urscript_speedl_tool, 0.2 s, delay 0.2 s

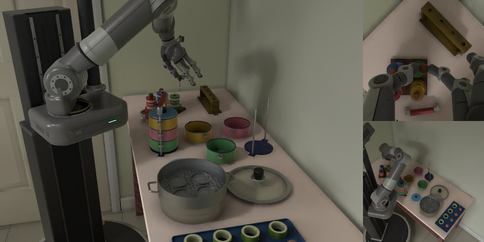R -14 523 1628, 23 92 32, 81 0 -59, 16, tips 0 -21 175, 30 94 176, 0 18 177, -30 95 176. Base. Camera 707, 0 43 91, 100 1 0

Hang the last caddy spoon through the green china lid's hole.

speedl(in_tool([-0.018, -0.009, 0.006, 0.04, -0.01, -0.03]), a=5)
rq_move(253)
set_thumb([0.000, 0.000, 0.000])
set_index([0.000, 0.000, 0.000])
set_middle([0.000, 0.000, 0.000])
set_ring([0.000, 0.000, 0.000])
set_base([0.000, 0.000, 0.00])
